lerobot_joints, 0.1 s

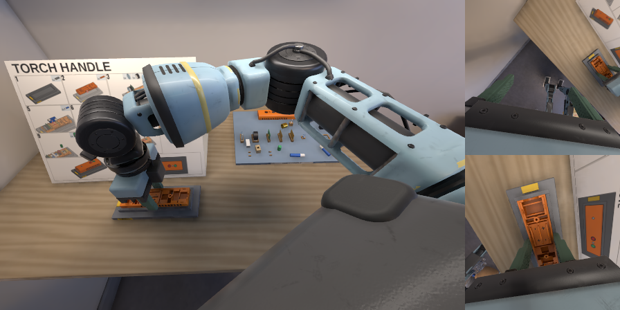R joints 130 14 -95 96 94 -86 24, 491 -7 40, 0 0 -100, 84 -54 0, 43. L joints 157 54 -91 103 114 -109 53, 469 289 265, 0 0 -100, 0 -100 0, 110. Torso joints 272. Base. Head -34 48. Camera 219 -44 411, 55 -38 -74, -56 -83 0
{"right_j1.pos": 129.6, "right_j2.pos": 14.3, "right_j3.pos": -95.1, "right_j4.pos": 96.1, "right_j5.pos": 93.6, "right_j6.pos": -85.6, "right_j7.pos": 23.9, "right_grip.pos": 39, "left_j1.pos": 156.5, "left_j2.pos": 53.7, "left_j3.pos": -91.0, "left_j4.pos": 103.0, "left_j5.pos": 114.4, "left_j6.pos": -108.8, "left_j7.pos": 53.3, "left_grip.pos": 100, "t1.pos": 272.4, "forward.pos": 0.0, "left.pos": 0.0, "turn_left.pos": 0.0, "pan.pos": -34.3, "tilt.pos": 48.1}

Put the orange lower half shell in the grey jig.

{"right_j1.pos": 129.6, "right_j2.pos": 14.3, "right_j3.pos": -95.1, "right_j4.pos": 96.1, "right_j5.pos": 93.6, "right_j6.pos": -85.6, "right_j7.pos": 23.8, "right_grip.pos": 49, "left_j1.pos": 156.5, "left_j2.pos": 53.7, "left_j3.pos": -91.0, "left_j4.pos": 103.0, "left_j5.pos": 114.4, "left_j6.pos": -108.8, "left_j7.pos": 53.4, "left_grip.pos": 100, "t1.pos": 272.4, "forward.pos": -0.3, "left.pos": 0.0, "turn_left.pos": 0.0, "pan.pos": -34.3, "tilt.pos": 48.1}
